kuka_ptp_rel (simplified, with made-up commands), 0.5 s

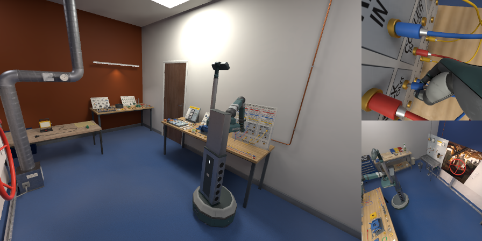R joints -25 63 91 -1 125, 636 284 960, 41 73 -55, 15 -65 -75, 0, tips 15 39 123, 16 55 124, 7 45 63. Torso joints 855. Base. Camera -1212 -1176 1711, 46 84 -28, 88 -47 5

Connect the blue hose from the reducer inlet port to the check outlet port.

PTP_REL {A1 -0.02, A2 0.08, A3 -0.65, A4 0.58, A5 0.03}
SET_thumb({thumb_x 1.5, thumb_y 17.9, thumb_z -7.1})
SET_index({index_x 3.2, index_y -15.8, index_z -8.0})
